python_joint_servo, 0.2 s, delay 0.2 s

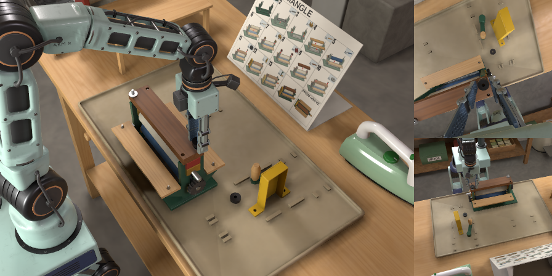R joints -15 4 -21 114 2 62 -1, 412 -38 225, 0 0 -100, -11 -99 0, 35. Torso joints 368. Base. Camera -9 -695 1112, 37 55 -75, 83 -56 0
arm.servo_j([-0.259, 0.074, -0.375, 1.991, 0.029, 1.080, -0.021])
arm.gripper.move(0.035)
torso.move(0.368)
base.move(0.000, 0.000, 0.000)

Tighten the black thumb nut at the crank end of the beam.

arm.servo_j([-0.211, 0.076, -0.320, 1.989, 0.018, 1.083, -0.886])
